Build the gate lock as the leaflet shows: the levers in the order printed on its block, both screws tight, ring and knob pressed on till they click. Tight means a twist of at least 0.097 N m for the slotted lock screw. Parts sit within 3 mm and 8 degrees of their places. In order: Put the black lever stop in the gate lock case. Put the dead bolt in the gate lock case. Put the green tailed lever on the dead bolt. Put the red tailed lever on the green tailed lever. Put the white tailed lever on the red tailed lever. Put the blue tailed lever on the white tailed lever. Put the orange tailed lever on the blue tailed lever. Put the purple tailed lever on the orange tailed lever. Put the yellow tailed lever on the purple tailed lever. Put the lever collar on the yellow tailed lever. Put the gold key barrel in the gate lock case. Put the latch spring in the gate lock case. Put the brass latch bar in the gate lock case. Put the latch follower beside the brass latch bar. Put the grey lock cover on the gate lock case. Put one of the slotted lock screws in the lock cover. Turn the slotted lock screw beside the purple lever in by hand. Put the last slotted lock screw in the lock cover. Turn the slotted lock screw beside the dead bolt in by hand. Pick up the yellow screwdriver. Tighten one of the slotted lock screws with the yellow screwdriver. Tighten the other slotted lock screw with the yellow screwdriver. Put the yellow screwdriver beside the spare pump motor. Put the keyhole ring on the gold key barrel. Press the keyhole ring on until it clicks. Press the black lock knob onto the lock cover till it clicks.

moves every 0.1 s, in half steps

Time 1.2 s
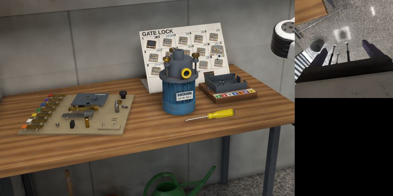C525 R679609534500600500598500522110e599574501

hold
R500494500
R500480500e500482500
R500464500e500464500
R500454500e500454500
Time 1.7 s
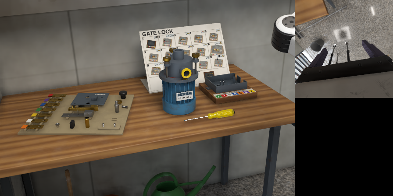C525 R679603534500600500598500522110e599570501

R500450500e502454500
R500454500e502456500
R500462500e500460500
R500472500e498466500
Re496482500
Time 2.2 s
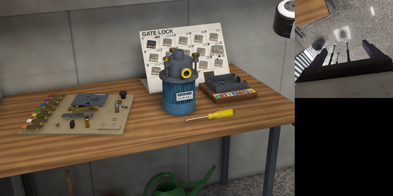C525 R679593534500600500598500522110e599559501

hold
hold
hold
hold
R469494495506490503500
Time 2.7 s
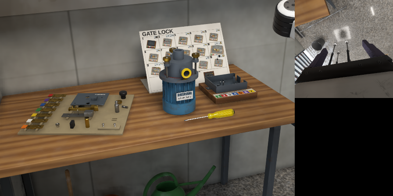C525 R678593534500600500597500523110e599559501

R433490491513480505500
R400484485517472508500
R381482483521466510500
R377482482523464511500
R383482483521466510500e440480394
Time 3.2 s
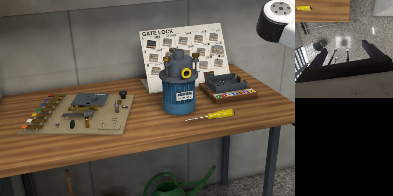C525 R650589530489598517587501550110e582556481

R406486486515474508500e459466402
R434490489511482507500e476474428
R467494496506490503500e490488465
hold
hold
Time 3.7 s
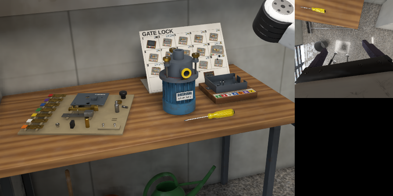C525 R638587528484596523580500560110e575552465

hold
hold
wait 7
B502500502
B507498508
B516496518
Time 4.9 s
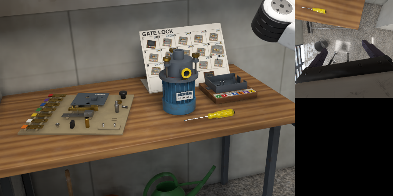C525 R636587529483596522579500561110e575551466

R498502502 B525493528
B534491538
B542490547
B549489554
B555487561
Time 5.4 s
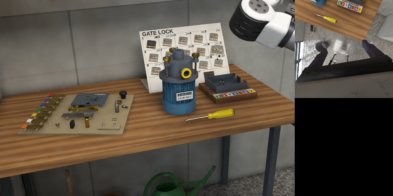C525 R610587544480596519568500573110e562552471

B560486567
B564486571
B567486574
B569486576
B569486576
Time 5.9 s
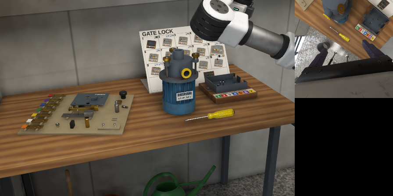C525 R563587559476596513546500589110e537552475

R500500500 B568486575
B565486573
B561487569
B557487563
B552488557
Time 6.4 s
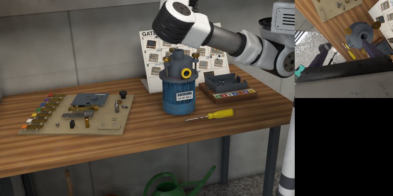C525 R517587561473596506522500598110e512552473

B545489550
B537491542
B528493532
B520495523
B511497513
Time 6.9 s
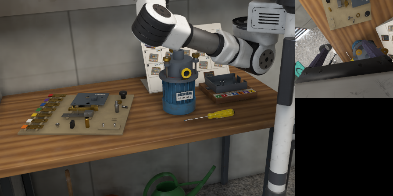C525 R494587557473596503509500600110e500552469

hold
hold
hold
hold
hold
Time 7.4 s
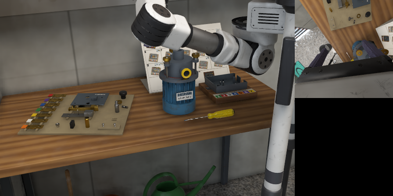C525 R494587557472596503509500600110e499552469

hold
hold
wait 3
R479516496500500498460
R455534495500500496460
R429554492499500492460
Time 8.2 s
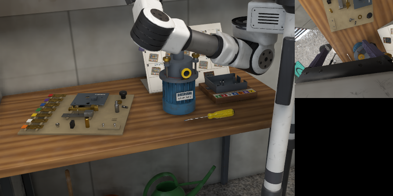C525 R488592557475597502509500600109e498554468

R410566488499500490500
R402574485499500490460
R398576485499500492460
R398578485499500492463
R398578487499500492500
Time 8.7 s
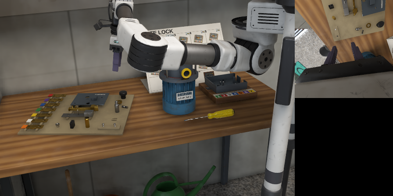C525 R461612553484599501509500600037e494569466

R396576487499500490500
R396576487501500490500
R396576486501500492500
R396576486499500492500
R396576487499500492500
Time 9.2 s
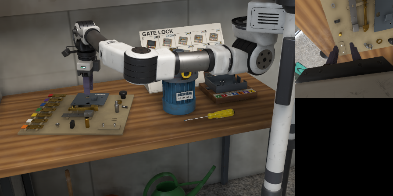C525 R434633549495600501509500600036e490580474

R398576487499500492500
R410574488499500494500
R430570490499500494500
R459558496
R484546500
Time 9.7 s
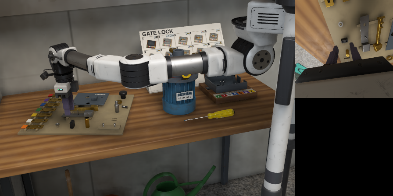C525 R417651546501600500509500600036e485589488

R496524500
hold
R500500500
hold
hold
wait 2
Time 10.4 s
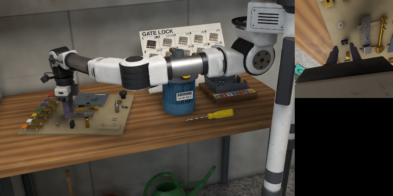C525 R416653546500600500509500600036e485591488

R504516502
R506532503
R506536503
R504528504
R502522502
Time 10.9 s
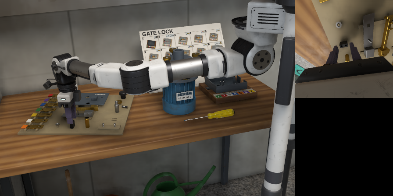C525 R418660547500600500509500600036e486594488

R500518500
hold
R500504500
R500500500498500500464
hold
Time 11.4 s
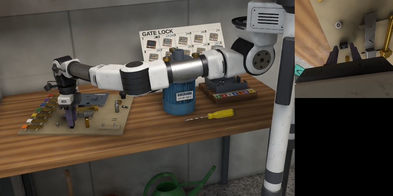C525 R418662547500600499509501600036e486595489

hold
hold
hold
hold
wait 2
R500482500
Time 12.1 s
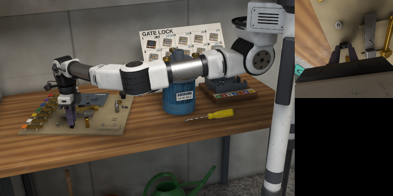C525 R418662547500600499509501600025e486595489

R500462500
R502434500
R507414507
R528416533502498500500
R551432563500496500500e497476510
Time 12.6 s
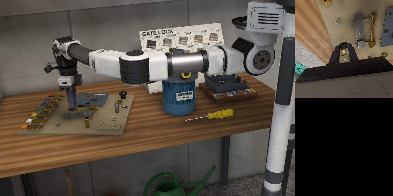C525 R422643551500600500508500600025e485587488

R570458587500494500500e496486523
R580480600500494498500e496494533
R584490601500494498500e495498541
R584488603500494500500
R586490601502492500500
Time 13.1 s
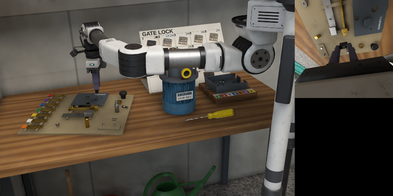C525 R441638575499600499503501600025e484584497

R586488601502492498500
R588486599500494498500
R589486597500494500500
R593486592502494500500
R597486590502492500500
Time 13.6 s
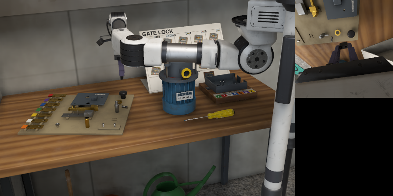C525 R467634604500600500496500600025e484582514

R600486587500492500500
R602488583500494500500
R605490577500494498500
R610492570502494498500
R616496562502492500500
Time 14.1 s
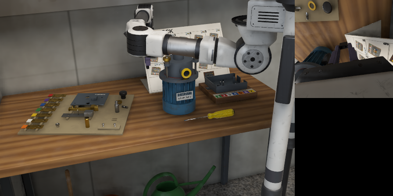C525 R495631625500600500489500599025e489579534

R621498553500492500500
R623502543500492500500
R628508532500494500500e526510553
R629514516500494498500
R629518500500492498500
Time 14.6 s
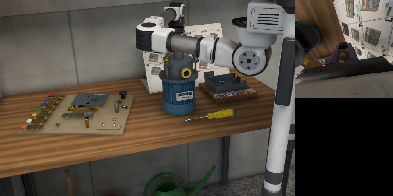C525 R529633633500600499482501598025e496580549

R626520478500492498500
R622524460500494500500
R612526441500494500500
R603526428500494498500
R586524426500494498500
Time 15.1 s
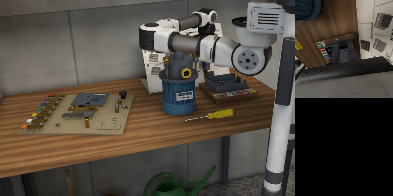C525 R560639620499600500476500597025e498582554

R567526436e500516502
R538532462498498498500e500522502
R514538484e500524502
R502526496
hold
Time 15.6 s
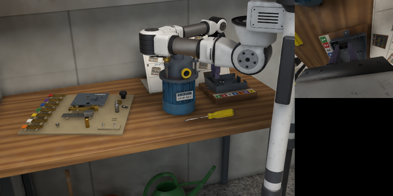C525 R567647613500600499474501597025e499586555

hold
hold
hold
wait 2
Re502482502
Re502450500
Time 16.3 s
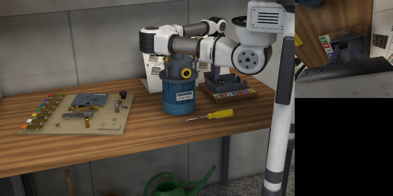C525 R567647613500600499475501597025e499585554

Re506424499
Re512418501
Re518418502
Re522420502
R500500500e527424503
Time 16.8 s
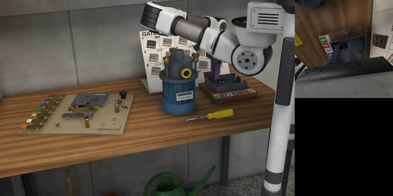C525 R567647613500600499475500597025e502564555

Re530426503
Re534430502
Re532442502
hold
hold
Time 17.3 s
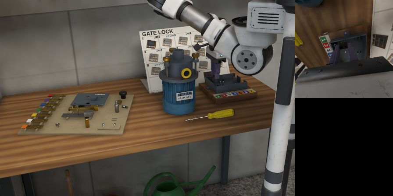C525 R567647613500600500475500597025e510548555

hold
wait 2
R502502500
R502506498502500500500e496510500
R502510498e490520501
R502510498e488524501
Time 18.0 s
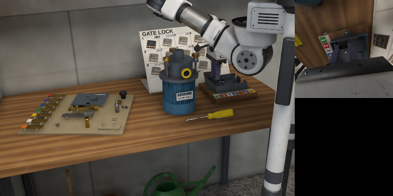C525 R567648612500600500475500597025e508551555

R500510500e490524503
R500510500e490526503
R500510500e490526503
R500512500e490526503
R500512500e492524503
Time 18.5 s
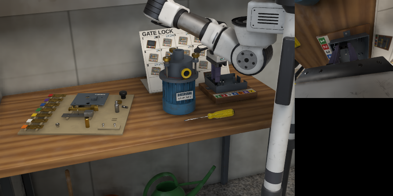C525 R567651612500600500475500597025e506557556

R500510500
R500510500
R500512500
R498514500
R498512500
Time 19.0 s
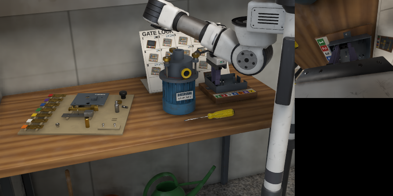C525 R567654612500600500475500597025e505560557

R500510502
R500510502
R500508502
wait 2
R500500500500500500500
hold
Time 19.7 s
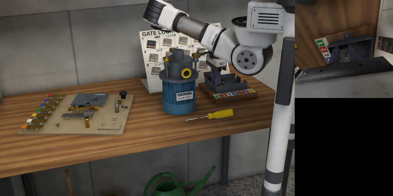C525 R567655612500600500475500597025e505561557

hold
hold
R500500500500500500510
R500502502500500500503
hold
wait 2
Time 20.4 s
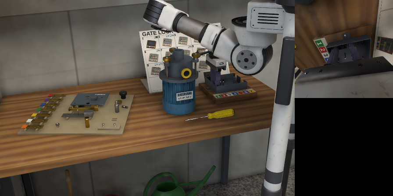C525 R567655613500600500474500597034e505561558

hold
R502502500
hold
hold
hold
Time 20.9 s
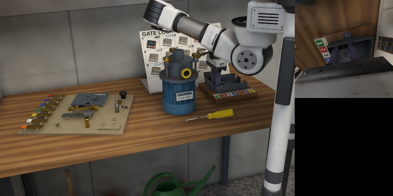C525 R567656613500600500475500597028e505561558

R500476500
R498450500500500500490e494486485
R489430509e490488479
R474426523e484506480
R445442552500498502500e484514486
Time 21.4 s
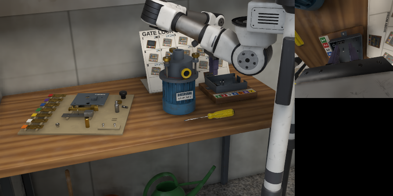C525 R563641616500600500474500597026e503560554

R414464576500496502500e489516493
R392472580500496500500
R383472567500496500500
R375474548
R368476529502496502500
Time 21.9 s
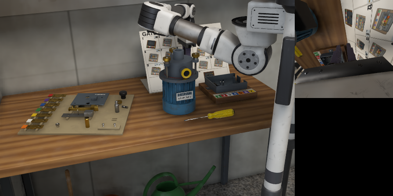C525 R533633633500600500471500596018e500563551

R364482507502496502500
R364490487500496500500
R367496467500496500500
R370502452500494502500
R375508440
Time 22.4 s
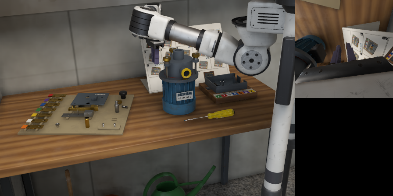C525 R498632625500600500467500594018e493565538

R382512431500496502500
R387516426500496500500
R389520422500496500500
R390522418500496500500
R392522415500496502500
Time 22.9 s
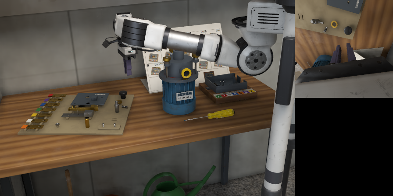C525 R468637604500600501464499593018e487568518

R392522415498496502500
R394522415498496500500
R394520415500496500500
R392520414500496500500
R392520414500496502500
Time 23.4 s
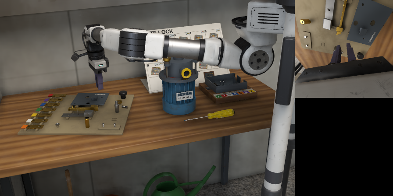C525 R439642581500600500461500592018e485573505

R396520417500496502500
R407528426500496500500
R425536438
R456544465498498502500
R485544490
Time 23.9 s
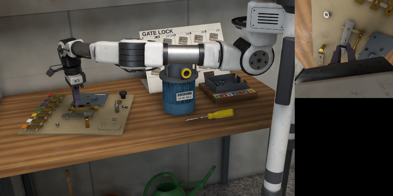C525 R420652566500600500458500591018e484581503

R498528502
R500508502
hold
hold
hold
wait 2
